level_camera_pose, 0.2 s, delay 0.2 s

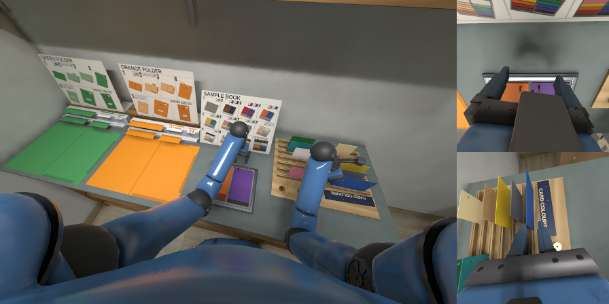R 475 593 299, 67 75 -4, -12 5 -99, 22. L 47 668 445, 2 100 8, 91 2 -41, 94. Base. Camera 731, 0 81 58, 100 0 0
R619648325567575496488505401022 L512667361502600508591502459094 B500500500

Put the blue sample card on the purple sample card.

R628647326570570483477500403022
